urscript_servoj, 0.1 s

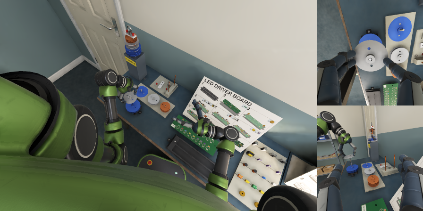R joints 4 -16 110 91 -102 4, 418 -12 221, 53 85 0, 85 -53 0, 126, tips 0 -75 146, 12 74 147, -12 74 147. L joints 26 -4 128 33 -99 135, 426 327 164, 0 1 -100, 85 -52 -1, 63, tips 0 39 145, 12 -41 147, -12 -41 147. Torso joints 662. Camera 92 22 848, 43 15 -89, 33 -94 0
servoj([0.0647, -0.2750, 1.9213, 1.5864, -1.7747, 0.0755]) # right
rq_move(0) # right
set_thumb([0.000, -0.075, 0.146]) # right
set_index([0.012, 0.074, 0.147]) # right
set_middle([-0.012, 0.074, 0.147]) # right
servoj([0.4581, -0.0628, 2.2314, 0.5733, -1.7212, 2.3488]) # left
rq_move(128) # left
set_thumb([0.000, 0.039, 0.145]) # left
set_index([0.012, -0.041, 0.147]) # left
set_middle([-0.012, -0.041, 0.147]) # left
set_torso([0.662])

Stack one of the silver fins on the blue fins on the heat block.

servoj([0.4579, -0.0836, 2.2011, 0.5697, -1.6773, 2.3212]) # left
rq_move(158) # left
set_thumb([0.000, 0.032, 0.144]) # left
set_index([0.012, -0.034, 0.146]) # left
set_middle([-0.012, -0.035, 0.147]) # left
